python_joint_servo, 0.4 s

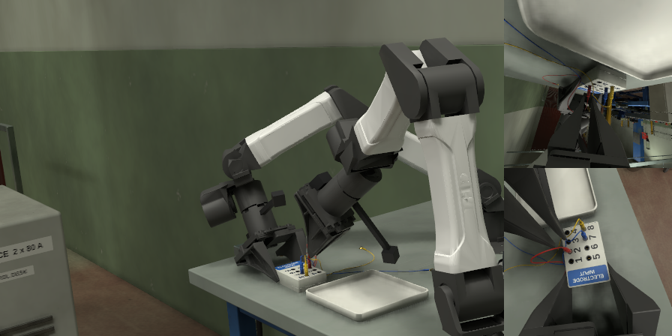R joints 20 56 59 81 60 60, 404 -47 14, -39 38 -84, 69 72 1, 60. L joints 56 11 118 5 115 22, 350 -31 60, 71 -30 -64, 39 92 0, 13. Camera 9 1286 491, 31 -93 -20, -95 -30 -9
right.servo_j([0.355, 0.979, 1.027, 1.409, 1.051, 1.044])
right.gripper.move(0.060)
left.servo_j([0.981, 0.194, 2.067, 0.092, 2.006, 0.390])
left.gripper.move(0.013)

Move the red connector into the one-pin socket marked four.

right.gripper.move(0.050)
left.servo_j([0.967, 0.215, 2.026, 0.105, 1.991, 0.378])
